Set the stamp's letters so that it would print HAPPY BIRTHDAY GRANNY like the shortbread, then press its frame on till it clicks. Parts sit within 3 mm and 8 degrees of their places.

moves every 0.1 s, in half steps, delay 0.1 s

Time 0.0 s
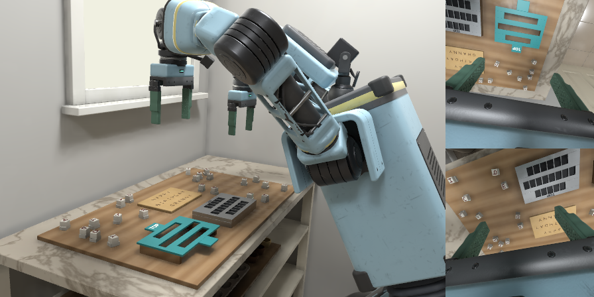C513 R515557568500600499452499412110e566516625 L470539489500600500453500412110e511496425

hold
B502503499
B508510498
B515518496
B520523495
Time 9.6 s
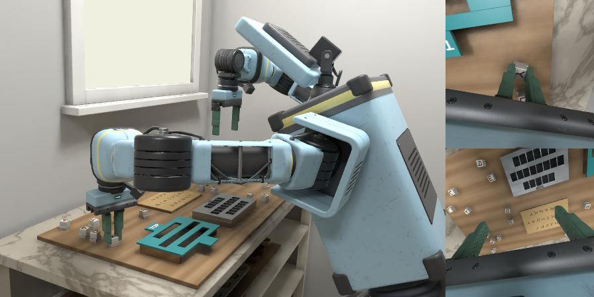C513 R503557565500600499450499413108e555516621 L438612480500600500429500430017e477545414

R514530532500528500460 L509450507500510502500
R519544549500536500460 L520450515500520502500
R526556562500540500460 L544454531498532500500e499476508
R529564569500540500469 L566462548498542498500
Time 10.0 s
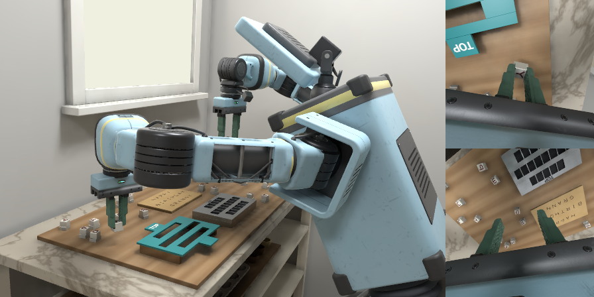C513 R506565573500600500432499427050e559519626 L441602482499600500422500437017e477542414

R530566571500542500500e555528550 L582476562500548500500
R528566571500542500500e556530546 L593490568500550500500
R528566571500540500500e555534542 L599498571500548500500
R528568571500540500500e555534538 L597500572500548498500
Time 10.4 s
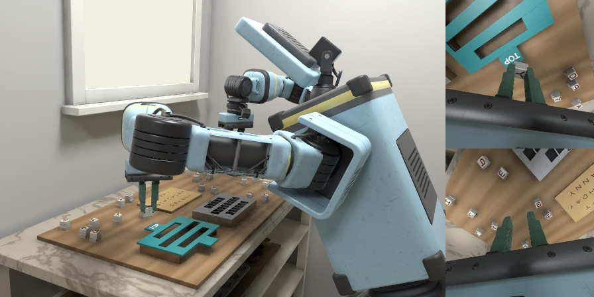C513 R512579588499600500413499451026e570525637 L459598496499600500405499469017e475538419

R528566571500540500500 L597500572500548498500
R530566571500540500500 L599500573500548498500
R530566571500540500500 L599500571500548498500e479480588
R529566569500540500500 L595502570500548498500
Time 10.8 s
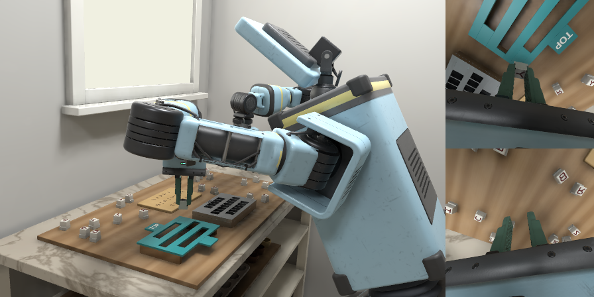C513 R518594604499600499402499479026e582533645 L480598512500600500400500504017e469535434

R524556560500538500500 L582508560502546500500
R519544551502536500500 L568516550502542500500
R512530532502526500500 L544516532500532500500
R507518519500516500500 L526516518500520498500
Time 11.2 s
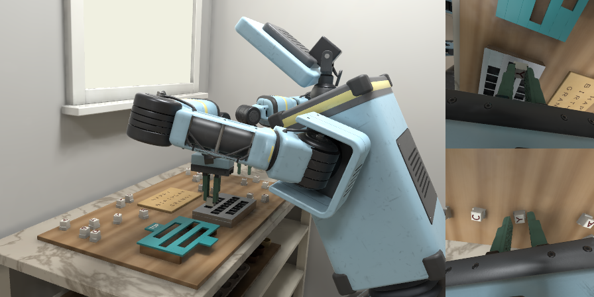C513 R523605616499600500400499507026e592540649 L496600524499600500407500536017e466533453

R503508508500508500500 L511508508
hold
R500500498 L500500500500500500500
hold
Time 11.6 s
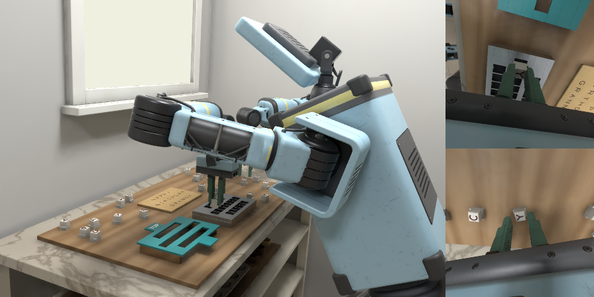C513 R524607618499600500401499512026e593542650 L498601526500600500409500542017e466534457

R500502500
R500514502500502500500 L499500504
R499526504500504500500 L499502508
R499526504e496504499 L499512506e501498508
R500520502 L500524502
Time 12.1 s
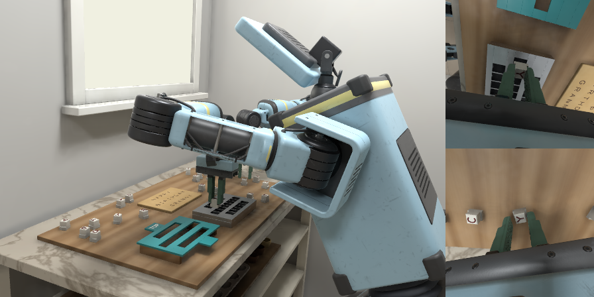C513 R524610618499600500401499514026e593543650 L498602527500600500409500542017e466534458

R500510500 L500522500
R500504500500500500487 L500516500
L500512500
L500512500
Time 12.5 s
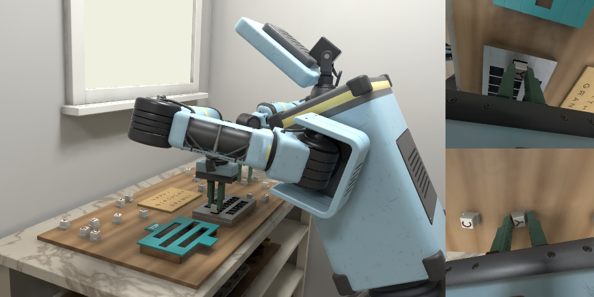C513 R524612618499600500401499514018e593543650 L498606527500600500409500542017e465536459

L500514500
L500516500
R500500500500500500495 L500510500
hold
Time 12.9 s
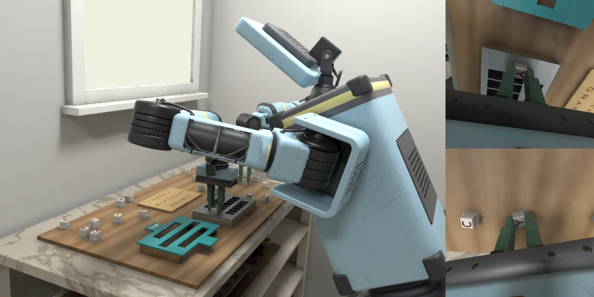C513 R524612618499600500401499514017e593543650 L498609527500600500409500542017e465537459

hold
L500502500500500500510
hold
L500502500
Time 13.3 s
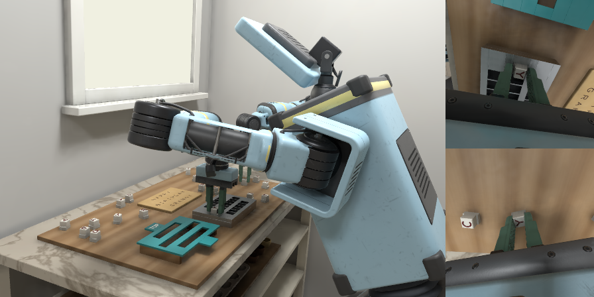C513 R524612618499600500401499514017e593543650 L498609527500600500409500542027e465537459

hold
R500490500 L500492500
R500472500 L500476500
R499456494500490500500 L492464497500494500500
R498450484500472500500 L480462495500482500500
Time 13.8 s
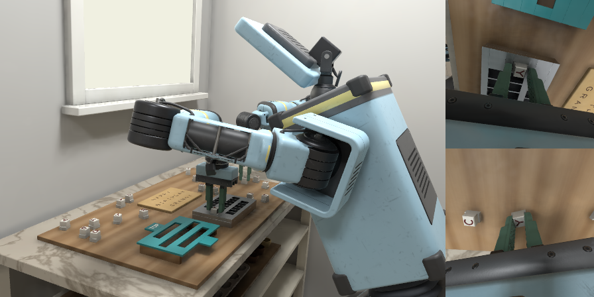C513 R524610618499600500401499514017e593542650 L498607527500600500409500542027e465536459

R493454461500448500500 L455470490500464500500
R487458432500422500500e461474488 L426484481500448500500e503492448
R483470407500406500500e440474481 L397494473500438500500e505500438
R480484388500400500500e423482473 L377498468500436500500e504508440
